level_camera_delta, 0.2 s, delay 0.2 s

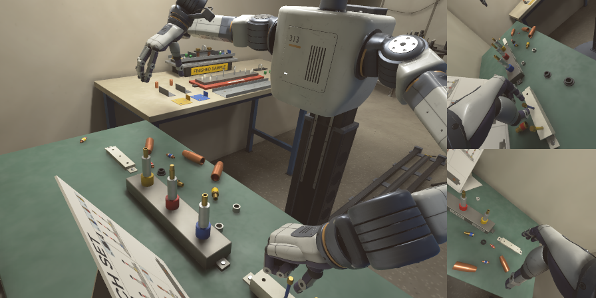R -154 240 859, 0 100 0, -75 0 -66, 96, tips 15 -12 123, 21 106 124, 4 106 125, -13 107 122, -28 104 102. L 141 417 335, -1 100 -1, 66 0 -75, 10, tips 15 -29 125, 15 -65 126, 6 -44 74, -10 -40 66, -21 -39 60. Base. Camera 502, 3 48 88, 100 -7 0

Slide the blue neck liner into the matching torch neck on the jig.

R500500500t500500500i500500500m500500500r500500500l500500500 L500500500500500500490t500493500i501508500m500500500r500500500l500500499 B500500500
